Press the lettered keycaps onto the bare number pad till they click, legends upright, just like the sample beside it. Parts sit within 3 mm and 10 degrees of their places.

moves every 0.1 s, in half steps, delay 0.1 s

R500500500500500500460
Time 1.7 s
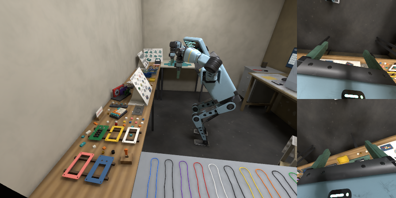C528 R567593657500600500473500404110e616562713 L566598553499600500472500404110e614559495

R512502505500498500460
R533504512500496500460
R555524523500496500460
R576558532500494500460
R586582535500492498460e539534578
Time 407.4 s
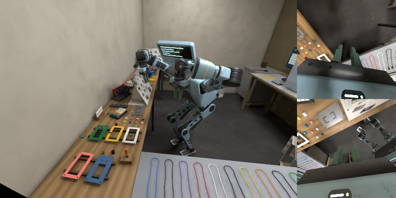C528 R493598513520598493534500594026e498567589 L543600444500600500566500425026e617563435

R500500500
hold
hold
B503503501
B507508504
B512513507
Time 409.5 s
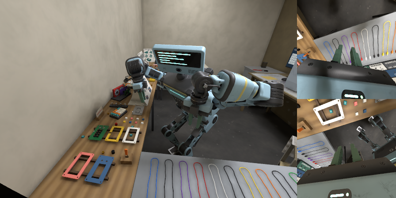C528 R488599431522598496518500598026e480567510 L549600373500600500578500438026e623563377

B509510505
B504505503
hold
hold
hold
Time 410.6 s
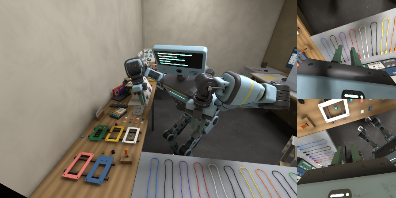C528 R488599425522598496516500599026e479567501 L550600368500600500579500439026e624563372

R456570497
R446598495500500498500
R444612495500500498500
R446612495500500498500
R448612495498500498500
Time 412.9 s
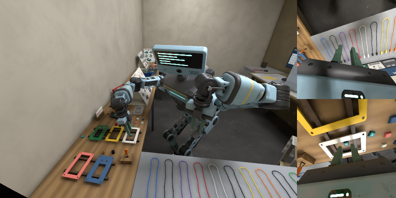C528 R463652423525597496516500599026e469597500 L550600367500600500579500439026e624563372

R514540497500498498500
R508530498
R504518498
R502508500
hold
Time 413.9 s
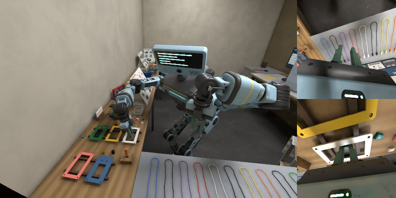C528 R466659422526597495515501599017e468601500 L550600367500600500579500439026e624563372

R498496502
R496480502
R496454500
R498428500
R498422504500494500500
R495432512500486502500
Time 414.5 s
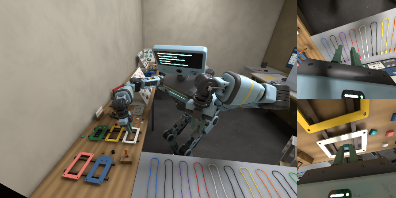C528 R465650422526596496515500599017e469597500 L550600367500600500579500439026e624563372

R488438529502474502500
R479428547502456502500
R471420560500442502500
R468422566500436500500
R466428566502436498500
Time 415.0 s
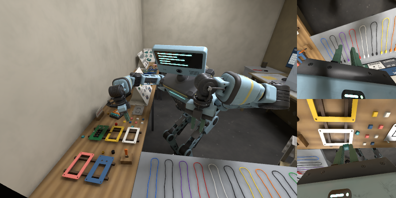C528 R461630432524597504482500598017e469587504 L550600367500600500579500439026e624563372

R462432566502434498500
R458436567502434498500e505456526
R458440569502434498500e505450526
R456442569504432498500e513444523
R452448569506430496500e521440521
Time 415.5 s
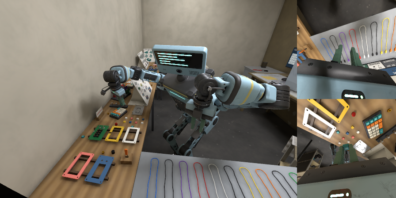C528 R450611451518597518427500569017e469576511 L550600367500600500579500439026e624563372

R450452569506430496500e519444525
R448458571506430498500e512454531
R446466571508430500500e504468538
R444474571510430499500e495480544
R446484563510436499500e491488549
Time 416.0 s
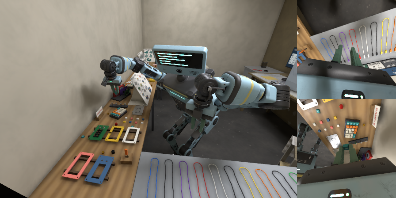C528 R436599470503595531400500509017e472562519 L550600368500600500579500439026e624563372

R455494553508446500500e491490547
R466500538506460502500
R479504523504476502500
R489506511502488500500
hold
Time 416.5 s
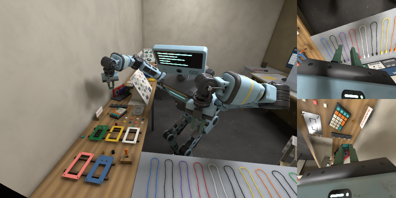C528 R425597483487593535406500465017e470560530 L550600368500600500579500439026e624563372

R500500500
hold
hold
B499499499
B496495498
B491489495
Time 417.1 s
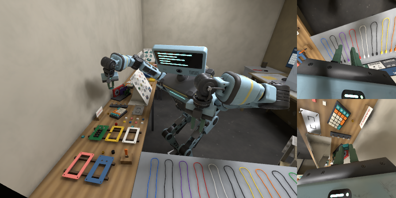C528 R425597484487593535407500464017e470560531 L550600368500600500579500438026e624563372

B486484492
B482479489
B479475488
B476472486
B473469484
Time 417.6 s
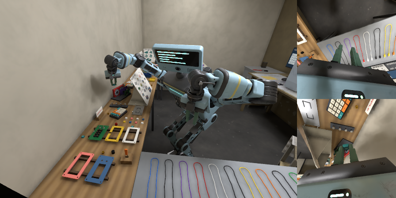C528 R426597504488593536405500467017e472560547 L547600384500600500576500436026e622563383

B471466483
B470465483
B470465483
B471466483
B472467483
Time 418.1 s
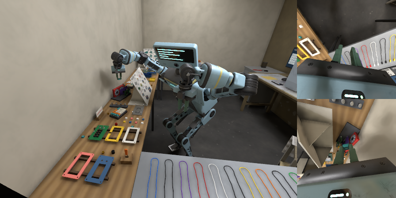C528 R431597540490593536404500474017e479560578 L543600412501600500572500431026e618563405

B473469484
B475472486
B479475488
B483479490
B487484492
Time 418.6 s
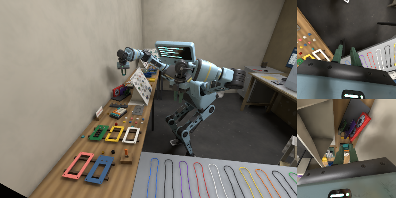C528 R436597570492593537402500479017e487560606 L541600435500600500568500427026e615563426

B491490494
B495495497
hold
hold
hold
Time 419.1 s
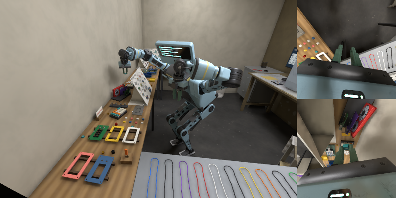C528 R438597577493593537402500480017e490560615 L541600441500600500567500426026e615563432

hold
R498500504500498500500
R489500521498490500500
R478502543496480498500
R472504574492468498500
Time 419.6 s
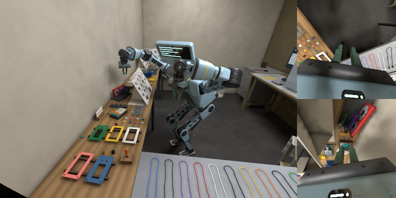C528 R436597580491593536403500475017e490560617 L541600440500600500567500426026e615563432

R469506596492458496500
R472510606494454496500e504526612
R476516606494454496500e508538612
R480522603496454496500e510550606
R482526603498456496500e516554597
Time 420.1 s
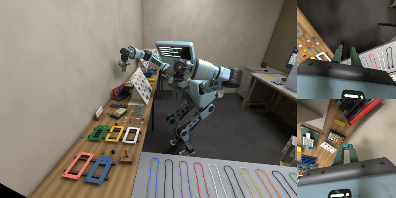C528 R428600607481595524421500438017e491566644 L541600441500600500567500426026e615563432

R484536601498456496500e517562589
R486544599498456496500e519572583
R485556595498456498500
R485566587500458498500e530564566
R488578575500460498500
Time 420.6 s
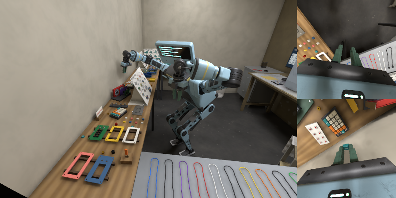C528 R424611631476596513450500413017e496583668 L541600441500600500567500426026e615563432

R488590565500464498500
R489600549500470500500
R492604533500476500500
R495588518500486500500
R496568508500494500500
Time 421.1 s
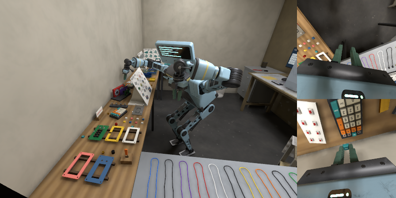C528 R421639648474596505481500402017e503597680 L541600441500600500567500426026e615563432

R498546502
R500528500
R500514500
hold
R500502500
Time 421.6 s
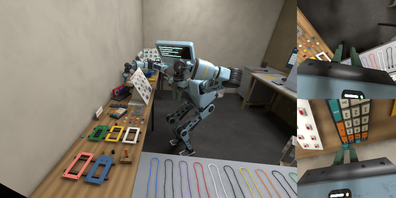C528 R420648648474596505482500402017e503600681 L541600441500600500567500426026e615563432

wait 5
R500500498
hold
hold
hold
R502504500500498498500
R502510500
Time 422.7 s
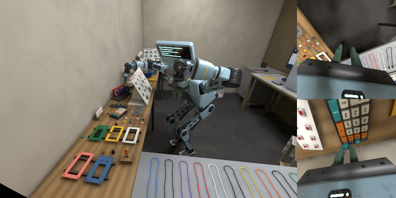C528 R420648648474596505482500402017e503600681 L541600441500600500567500426026e615563432

R502514500
R500514500
R500510500
hold
hold
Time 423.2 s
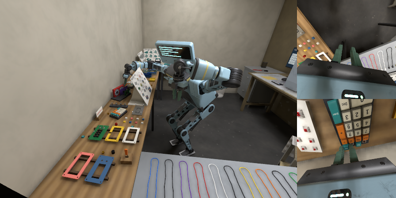C528 R421651648475597505483500401017e503601681 L541600441500600500567500426026e615563432

hold
R500500500500500500510
R500500500500500500505
hold
hold
R498494502
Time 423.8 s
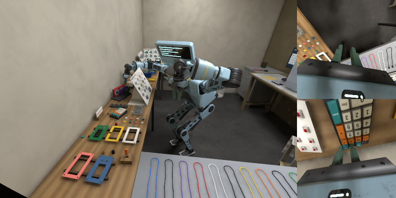C528 R421652648475597505483500401022e503601681 L541600441500600500567500426026e615563432

R492482502
R490480503
hold
R498496500
hold
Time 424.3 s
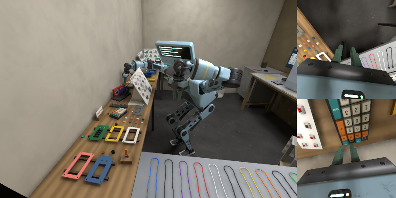C528 R419649649475597505483500401022e503600680 L541600441500600500567500426026e615563432

hold
R500500500500500500478
hold
hold
hold
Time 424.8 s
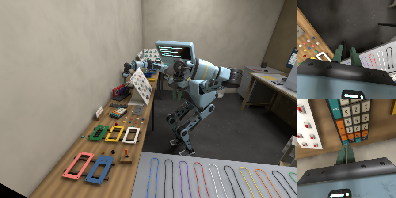C528 R419648649475597505483500401000e503600680 L541600441500600500567500426026e615563432

R500508500
R500518500
R500522500
R500516500
R500508500
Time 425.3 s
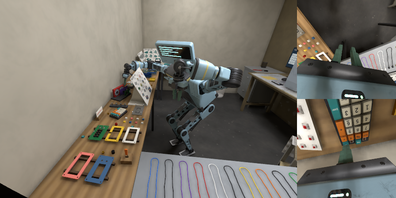C528 R419650649474596505483500401000e503601680 L541600441500600500567500426026e615563432

R500498500
R500492500
R500490500
hold
hold
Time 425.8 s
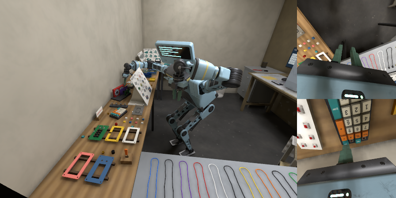C528 R419649649475597505483500401000e502601680 L541600441500600500567500426026e615563432

hold
R500476498498502500523e500486500 Le498500500
R502446496
R503414486500510498500
R504396474500518494500
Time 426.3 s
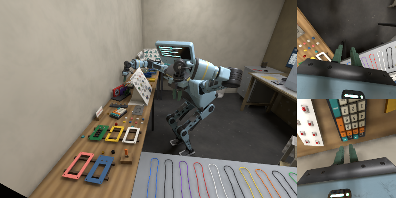C528 R420641648475597504481499402023e502598680 L541600441500600500567500426026e615563432

R509394455498528492500
R515402439497536490500
R520414427497542490500e467446442
R521422419495546490500
R525430412496548492500
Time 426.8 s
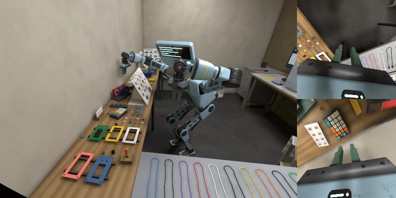C528 R424614632485599508451499413023e495587668 L541600441501600500567500426026e615563432

R527440406496548492500
R531446404496550494500
R533450404494552496500
R534456402494552496500
R536460400494550496500e492464436
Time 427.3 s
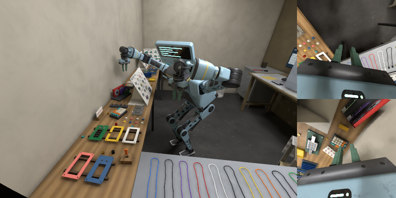C528 R432598606495600507416499445023e488576651 L541600441500600500567500426026e615563432

R538464400496552498500
R540466400496552500500
R542470397496552500500
R544474399496552500500
R546478399496552500500
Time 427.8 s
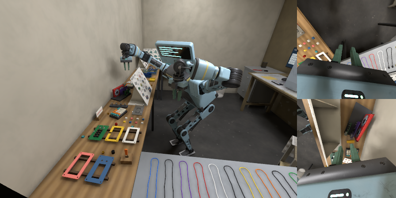C528 R443589578499600505400500492023e487567632 L541600441501600500567500426026e615563432

R548482401496552500500e510474435
R552486401498552500500e514474433
R556490401500552500500e516478431
R558496402500552500500
R561504406500552500500
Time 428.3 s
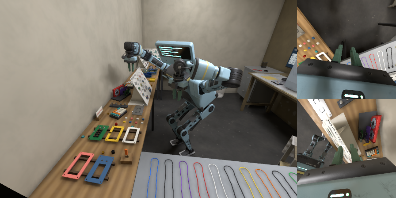C528 R458585550501600504408500540023e490561613 L541600441500600500567500426026e615563432

R565512408502552500500
R565516412504550498500
R558520429502542496500
R547522449502532496500
R534518470502520498500
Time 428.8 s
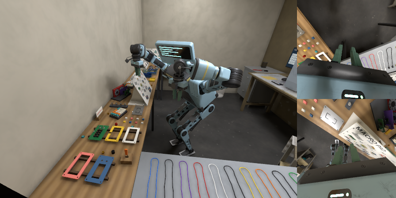C528 R475589528505600505435500576023e495559596 L541600440500600500567500426026e615563432

R521512483500512500500
R510506491
hold
hold
hold
B501501500
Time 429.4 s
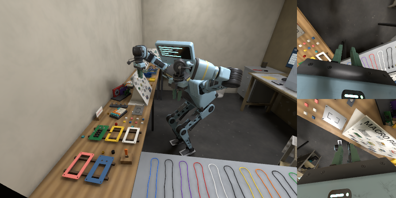C528 R479591524506600505441500581023e496560593 L541600441500600500567500426026e615563432

B501504500
B502509500
B504514500
B505518500
B506521500
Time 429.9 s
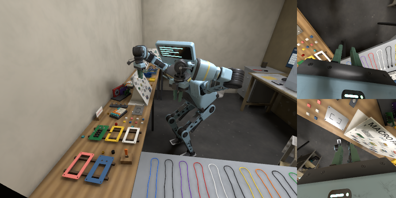C528 R480591520506600504441500581023e496560589 L542600436500600500567500426026e615563428

B507525500
B508528500
B508531499
B509533499
B510535500
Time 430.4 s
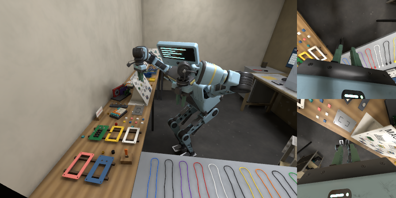C528 R481591504506600504441500581023e498560574 L543600420500600500567500426026e617563413

B510536500
B510537500
B510537500
B510536500
B510535500
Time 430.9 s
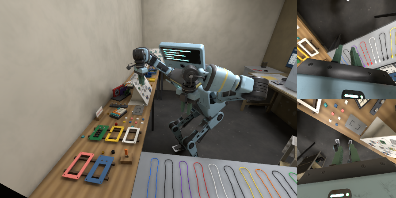C528 R484591483506600504441500581023e500560554 L546600399500600500567500426026e619563393

B509534499
B508532499
B508529500
R500500502 B507525500
B506522500
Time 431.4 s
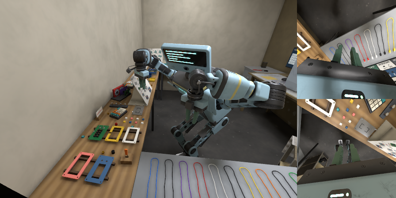C528 R486591465506600505441500581023e503560535 L548600381500600500567500426026e621563374

B505518500
B504514500
B503510500
B501505500
hold
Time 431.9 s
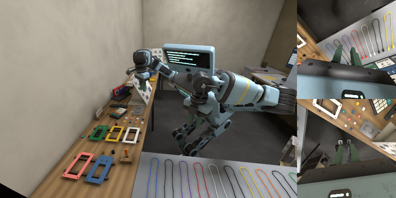C528 R487591457506600505441500581023e504560526 L549600373500600500567500426026e623563364

hold
hold
hold
hold
hold
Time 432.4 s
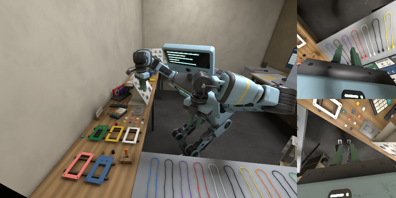C528 R487591457506600505441500581023e504560525 L549600373500600500567500426026e623563364

hold
R490514495500514500500
R479534489502532498500
R469564486502546496500
R461588482502558496500
R459602482500562498500
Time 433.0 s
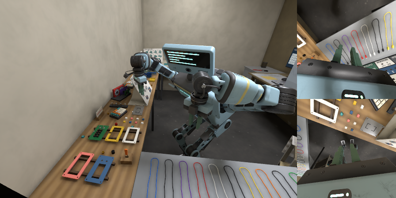C528 R483599455509600504460500592023e502563524 L549600373500600500567500426026e623563364

R461604482500560498500
R461604482500560496500
R461604480500560496500
R463606482500558498500
R465604484498554498500
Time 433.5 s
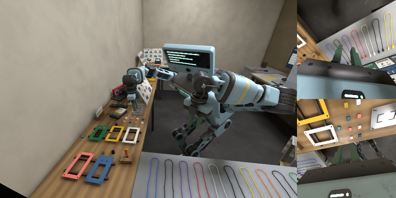C528 R472627450513599498518500598023e496577521 L549600373500600500567500426026e623563364

R471588486498544498500e491542488
R477570489498534500500
R488548493498522500500
R494532496500512500500
R496516498
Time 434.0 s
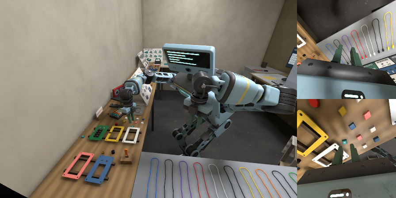C528 R465649446513599492553500585023e493589519 L549600373500600500567500426026e623563364

R500508500
hold
hold
hold
R498502500
R498506500500502500500
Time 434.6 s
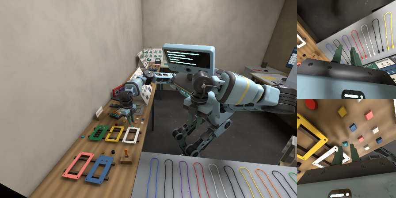C528 R464652446513599492555500584023e493590518 L549600373500600500567500426026e623563364

R498510500
R498510498
R498508498
R500508500
R502510500
